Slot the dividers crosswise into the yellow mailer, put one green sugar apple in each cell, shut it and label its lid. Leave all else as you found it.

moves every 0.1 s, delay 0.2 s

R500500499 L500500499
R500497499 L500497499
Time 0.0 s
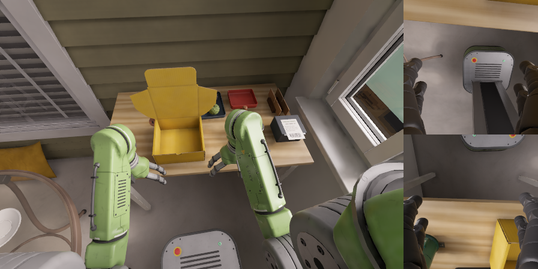C555 R531653321500600500401500486126t518426647i518574647m482574647r482426647e552615251 L451653308500600500599500515126t518574647i518426647m482426647r482574647e453618237

R500490500e500491500 L500490500e500491500
R500482500e500483500 L500481500e500482500
R500475499e500476500 L500475499e500476500
R500473499e500474500 L500473499e500474500
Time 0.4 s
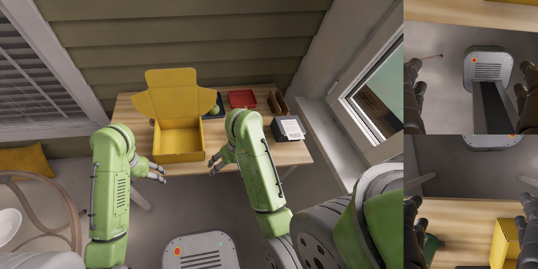C555 R531652321500600500401500486126t518426647i518574647m482574647r482426647e552615251 L451652309500600500599500515126t518574647i518426647m482426647r482574647e453617237

R500474499e500475500 L500474499e500475500
R500476499e500477500 L500477499e500477500
R500479499e500479500 L500479499e500479500
R500484500e501483499 L500485499e500483499
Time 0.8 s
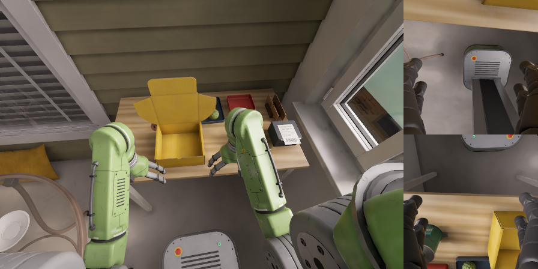C555 R530652321500600500401500486126t518426647i518574647m482574647r482426647e552614251 L451652309500600500599500515126t518574647i518426647m482426647r482574647e453616237

Re501491499 L500493500e500492499
hold
Re501500499 Le500500500
hold
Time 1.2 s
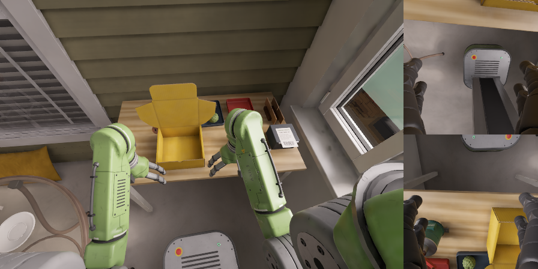C555 R530653321500600500401500486126t518426647i518574647m482574647r482426647e552614251 L451653309500600500599500515126t518574647i518426647m482426647r482574647e453617237

hold
B500499501
B503495510
B508487525
B515478543
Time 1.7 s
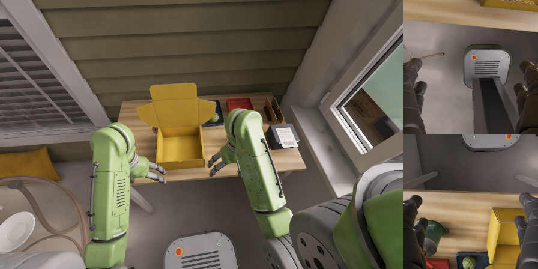C555 R531653321500600500401500486126t518426647i518574647m482574647r482426647e552614252 L452653309500600500599500515126t518574647i518426647m482426647r482574647e454617237

R503501502 L503500502 B520470557
B523465567
B525463571
B525464571
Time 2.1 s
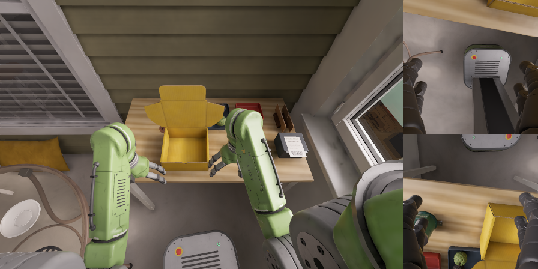C555 R531652321500600500401500486126t518426647i518574647m482574647r482426647e554614255 L452653309500600500599500515126t518574647i518426647m482426647r482574647e456617238

B523467566
B519472557
B514479543
B508487526
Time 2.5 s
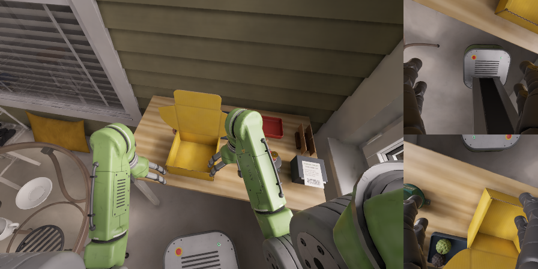C555 R530653321500600500401500486126t518426647i518574647m482574647r482426647e551614253 L451653308500600500599500515126t518574647i518426647m482426647r482574647e453617236

hold
hold
hold
hold
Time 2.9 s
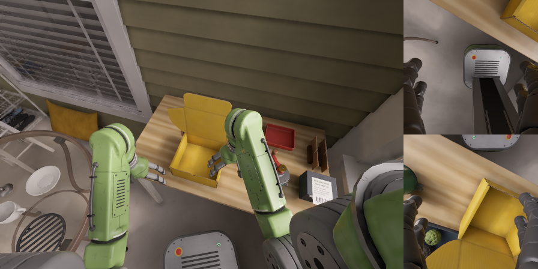C555 R530653320500600500401500486126t518426647i518574647m482574647r482426647e551614250 L451653308500600500599500515126t518574647i518426647m482426647r482574647e452617235

hold
hold
hold
hold
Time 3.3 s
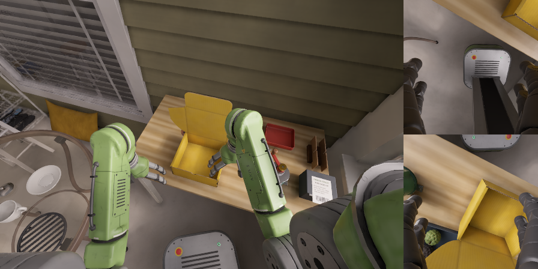C555 R531652321500600500401500486126t518426647i518574647m482574647r482426647e552614251 L452653309500600500599500515126t518574647i518426647m482426647r482574647e453617237

hold
R504497506504495495500t500502500i500499500m500499500r500501500e499504504 L495510499499503507500t500498500i500502500m500502500r500498500e500499500
R510495515508490489500t500507500i500493500m500493500r500507500 L490522501498507514500t500493500i500507500m500507500r500493500
R515490525511485484500t500512500i500488500m500488500r500512500 L485529506498511521500t500488500i500512500m500512500r500488500
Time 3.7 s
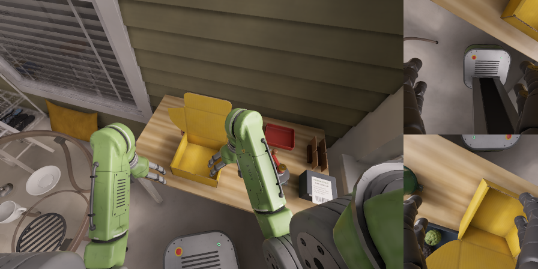C555 R531652321500600500401501485126t518426647i518574647m482574647r482426647e552615252 L451653309499600500599501515126t518574647i518426647m482426647r482574647e453617236

R517485530512482480500t500511500i500489500m500489500r500511500 L481529510499514526500t500489500i500511500m500511500r500489500
R517480533513480478500t500508499i500490499m500490499r500510499 L479525515501515529500t500492500i500511500m500511500r500489500
R515476533513480477500t500505500i500489500m500489500r500511500 L478519519503515529500t500494500i500511500m500511500r500489500
R514471532513481476500t500505500i500489500m500489500r500511500 L478510524505515529500t500495500i500511500m500511500r500489500
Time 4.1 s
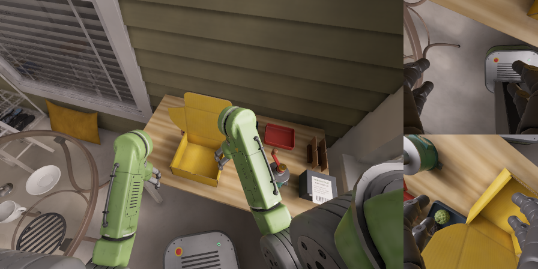C555 R537648332522596518410527466105t518439647i518561647m482561647r482439647e550615255 L444664311468595499595532498105t518561647i518439647m482439647r482561647e453622237

R512467530512482474500t500506500i500488500m500488500r500512500 L479504528507516528500t500495500i500511500m500511500r500489500
R510463529511483474500t500507500i500489500m500489500r500511500 L482496532508517527500t500493500i500511500m500511500r500489500
R508459528510483473500t500508500i500489500m500489500r500511500 L484491535509517527500t500492500i500511500m500511500r500489500
R506456527509484472500t500509500i500488500m500488500r500512500 L487484538510517527500t500491500i500512500m500512500r500488500
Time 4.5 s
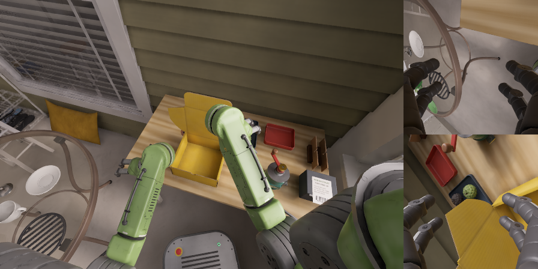C555 R544633348547576544441564451081t518448647i518545647m482545647r482455647e549614258 L433667324433572519569570482082t518552647i518454647m482454647r482546647e453627239

R504454525509485471500t500509500i500488500m500488500r500512500 L490480540511518527500t500491500i500512500m500512500r500488500
R503452522508487471500t500509500i500488500m500488500r500512500 L494474542511518526500t500491500i500512500m500512500r500488500
R501451520507488470500t500509500i500489500m500489500r500511500 L497471543511518525500t500491500i500511500m500511500r500489500
R499450519506490469500t500512500i500494500m500494500r500506500 L500468544511519525500t500488500i500506500m500506500r500494500
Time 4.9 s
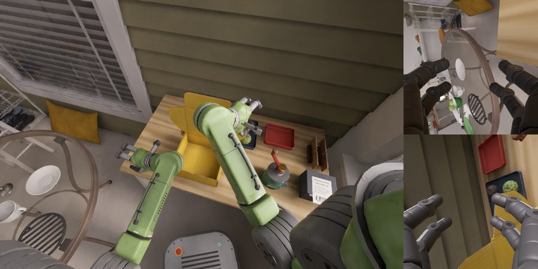C555 R546616358560552561477584451059t518458647i518533647m482533647r482467647e547614260 L429660339420544541539590480059t518542647i518467647m482467647r482533647e454631241

R497451517505491469500t500512500i500496500m500496500r500504500 L502467544509520525500t500488500i500504500m500504500r500496500
R495452516504492468500t500502500i500495499m500495499r500505499 L504466543508521525500t500497499i500505499m500505499r500495499
R493454516503493468500t500509497i500484495m500484495r500516495 L504466543506522525500t500491497i500517495m500517495r500483495
R492456516501494468500t500505500i500501500m500501500r500499500 L503469542504522526500t500498500i500501500m500501500r500499500
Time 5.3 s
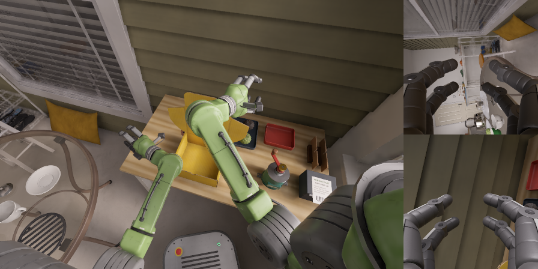C555 R546595366566520572521587456037t518472647i518524647m482524647r482476647e545613263 L429646359425509565501599487037t518528647i518475647m482475647r482525647e454634244

R491459517499494467500t500508498i500494498m500494498r500506498 L501473542501522525500t500492499i500507498m500507498r500493498
R490464518498495467500t500500501i500508502m500508502r500492502 L497481540496522524500t500500501i500492502m500492502r500508502
R490469520498496467500 L491488537492521524500
R490474522496496468500 L483499532487520522500t500502501
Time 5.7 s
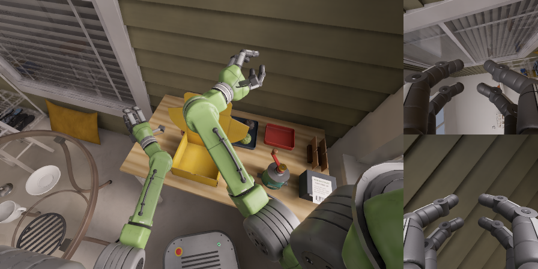C555 R542575375561487578565564460023t518478645i518518645m482518645r482482645e543612266 L431633379453483587461592496023t518522646i518483645m482483645r482517645e454635248

R491479525495496468500 L477509526483519520500
R492486527493496468500e497520515 L471518517478517517500
R495493529492496468500 L468524510475515515500i500499500m500499500r500501500
R500500531491495469500 L470530502472514511500
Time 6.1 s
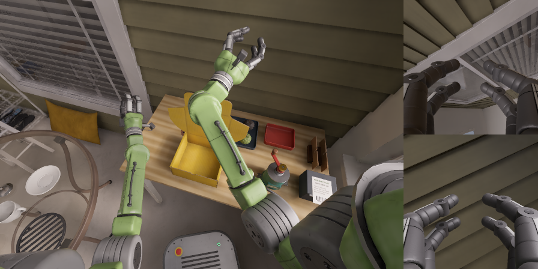C555 R538566384549470582586530460031t518476646i518524646m482524646r482476646e542614271 L425636390478491597437578493031t518524647i518477646m482477646r482523646e450635254

R505509532490495470500 L474533496471513509500
R512517532489494470500e510502505 L480534488470512507500
R519525532488493470500e507505503 L488533485469511506500e487482515
R529533531488492470500 L498531482469512505500
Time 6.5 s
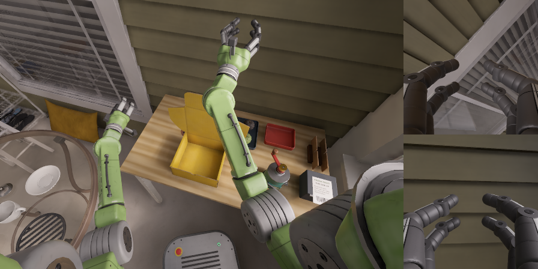C555 R537567397529464589592485464032t518476646i518524646m482524646r482476646e544616274 L415649391496527596424561480032t518524647i518476647m482476647r482524647e445626259

R538541528488492471500 L508530481469513505500
R546547520489491472500 L520525480470514505500
R550549511490490473500e518488501 L530520481471515505500e498488512
R552552502490490474500e518506503 L540515481472517506500e502482522
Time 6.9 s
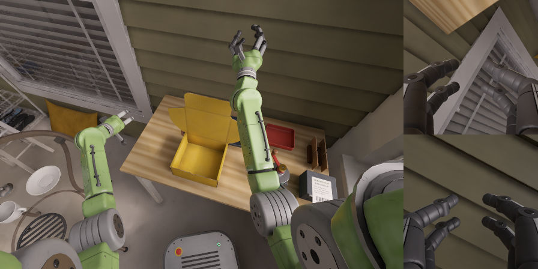C555 R548581410506472596579443479032t518476646i518524646m482524646r482476646e550613274 L415664383508564576415545471032t518524647i518476647m482476647r482524647e442620265

R550554496489490473500e518517506 L548511483473519507500e506477525
R547553491490490472500 L556506484475521508500
R543551487491490471500 L562505483477522509500
R537549483492490470500 L566500483480523510500
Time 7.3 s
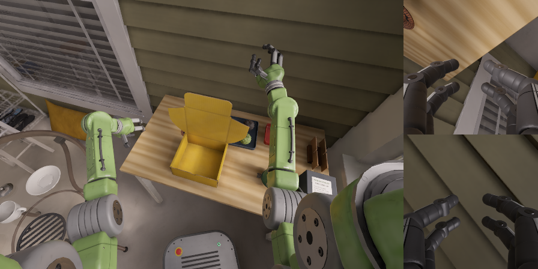C555 R569606410482491598549413501032t518476646i518524646m482524646r482476646e558617276 L434671374515591540405524481032t518524647i518476647m482476647r482524647e444612274

R533548481491489470500 L569498482482524510500
R529548480490489471500 L571495481484525511500
R528548480489489471500 L568494480486525511500
R527549479487489471500 L555494483490520508500
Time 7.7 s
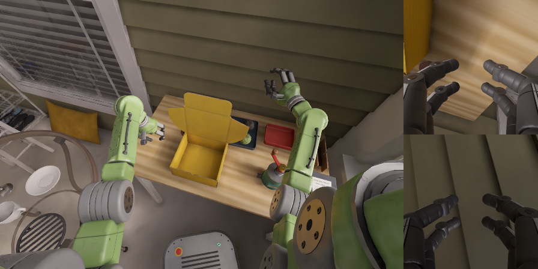C555 R582624404469510595513402514032t518476646i518524646m482524646r482476646e564620277 L457671367510599514401509505032t518524647i518476647m482476647r482524647e454606281

R527548478486489472500 L538496488494513505500
R527547476485489472500e513492508 L520498493497507502500e510503505
R528545475484489473500e512491508 Le504505503
R529542472482489474500e512493508
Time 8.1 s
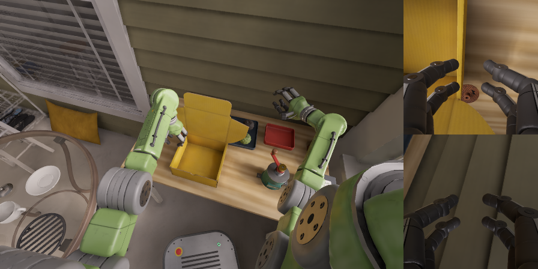C555 R593646395465539585471409530032t518476646i518524646m482524646r482476646e570619280 L476670361499600501404499528032t518524647i518476647m482476647r482524647e461604284

R531539471481489475500
R533536469480489476500
R534533467479489477500
R535528465478489478500
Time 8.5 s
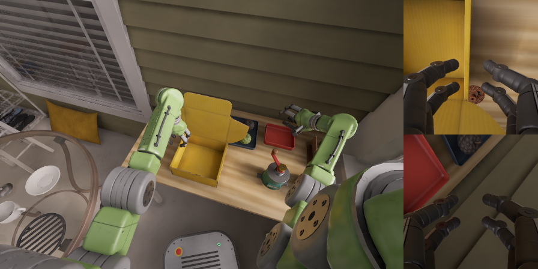C555 R606664384473570566436435542032t518476646i518524646m482524646r482476646e575616283 L477669360500600500404500529032t518524647i518476647m482476647r482524647e462604284

R534523463477489478500
R535515462477489479500
R534510462476489480500
R535503462474489481500
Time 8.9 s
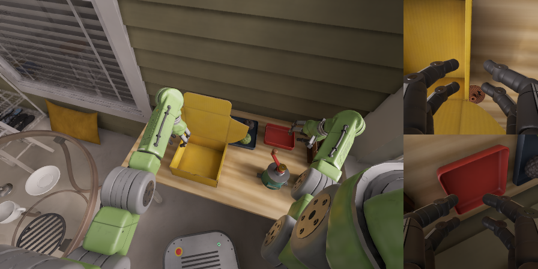C555 R621676368489592538414472544032t518476646i518524646m482524646r482476646e578614286 L477669360500600500404500529032t518524647i518476647m482476647r482524647e461605284

R533498463475490482500
R526495471480492486500
R516495481486495491500
R507495491492498495500
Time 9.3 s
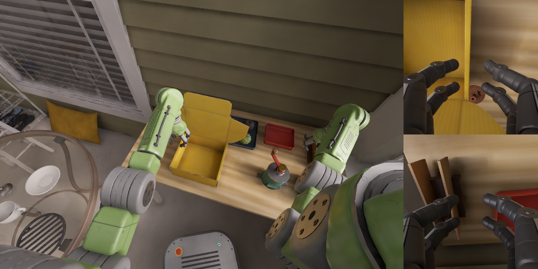C555 R636678352510599504406508533032t518476646i518524646m482524646r482476646e581612290 L477669360500600500404500529032t518524647i518476647m482476647r482524647e461605284

R501497496497499498500
hold
hold
hold
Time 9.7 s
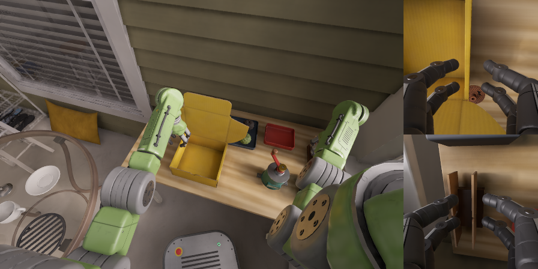C555 R640677348516599495406517529032t518476646i518524646m482524646r482476646e581611291 L477669360500600500404500529032t518524647i518476647m482476647r482524647e461605284

hold
R499499499
L499499498
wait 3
L501512499500501500500
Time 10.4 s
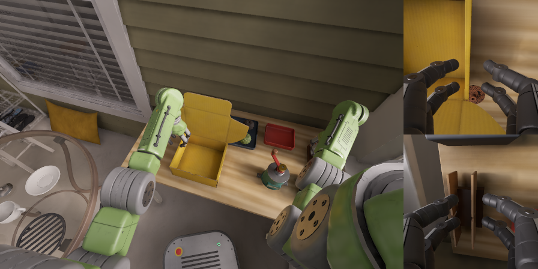C555 R640677348516599495406517529032t518476646i518524646m482524646r482476646e581611291 L477669360500600500404500529032t518524647i518476647m482476647r482524647e461605284

L503524499500502500500
L502527499
L501522500
L500520499
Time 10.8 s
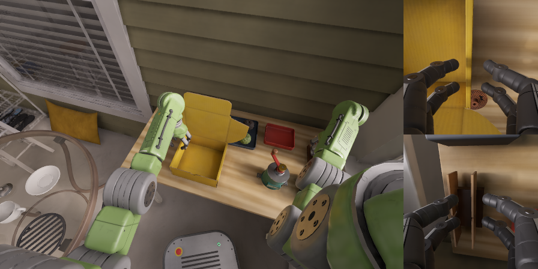C555 R640677348516599495406517529032t518476646i518524646m482524646r482476646e581611291 L478677360500600500405500531032t518524647i518476647m482476647r482524647e462608285

R498498498 L499518498
L499511498
L499504499
hold
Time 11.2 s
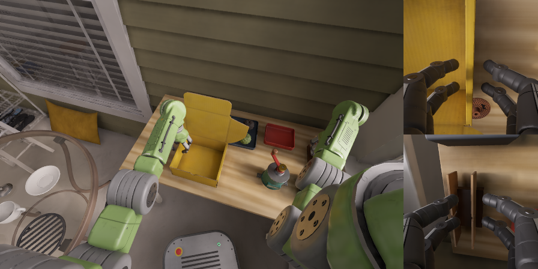C555 R639677348516599495406517529032t518476646i518524646m482524646r482476646e581611291 L478684360500600500405500531032t518524647i518476647m482476647r482524647e462610285

Lt500497500i500503500m500503500r500497500
Lt500495500i500505500m500505500r500495500
R500499499 Lt500495500
Lt500495500i500505500m500505500r500495500
Lt500495500i500505500m500505500r500495500
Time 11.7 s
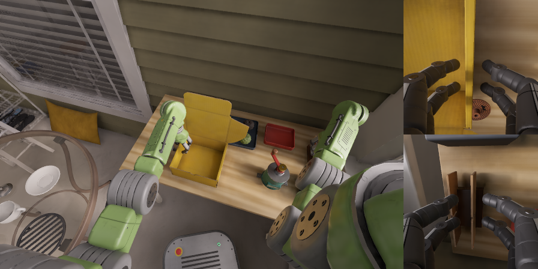C555 R639677348516599495406517529032t518476646i518524646m482524646r482476646e581611291 L478684360500600500405500531025t518520647i518479647m482479647r482521647e462611285

Lt500495500i500505500m500505500r500495500
Lt500495500i500505500m500505500r500495500
Lt500495500i500505500m500505500r500495500
Lt500495500i500505500m500505500r500495500
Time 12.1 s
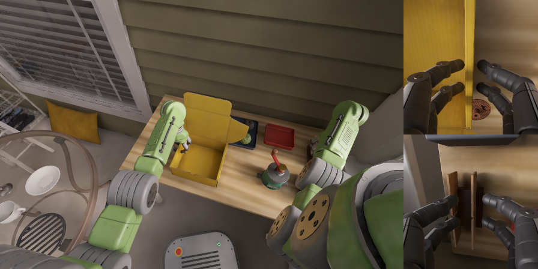C555 R639677348516599495406517529032t518476646i518524646m482524646r482476646e581611291 L478684360500600500405500531013t518514647i518485647m482485647r482515647e462611285

Lt500495500i500505500m500505500r500495500
Lt500499499i500502499m500502499r500499499
Lt500495497i500508496m500508496r500493496
Lt500490495i500515493m500514493r500487494
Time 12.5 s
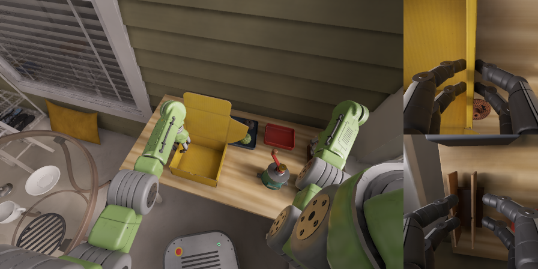C555 R639677348516599495406517529032t518476646i518524646m482524646r482476646e581611291 L478684360500600500405500531007t518511647i518488647m482488647r482511647e462610285

Lt500488494i500517492m500517492r500483492
L498499499m500516493r500484493
L492499501t500489495
L485499503
L475499507
